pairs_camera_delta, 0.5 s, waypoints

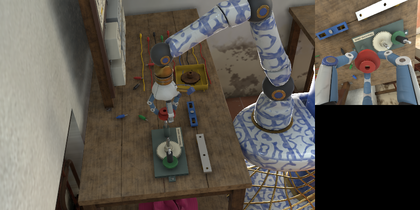R 34 27 1283, 8 74 67, -71 51 -48, 56, tips 0 -36 146, 31 18 146, -32 18 146. Base. Camera 1037, -8 -74 -67

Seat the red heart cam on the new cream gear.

position x=-1 y=+23 z=-33 rotation rx=+3.3 ry=+27.7 rz=+24.9 grip=-15 thumb thumb_x=+0 thumb_y=+10 thumb_z=-3 index index_x=-12 index_y=-7 index_z=-4 middle middle_x=+13 middle_y=-7 middle_z=-4 | base forward=+0 left=+0 turn_left=+0.0
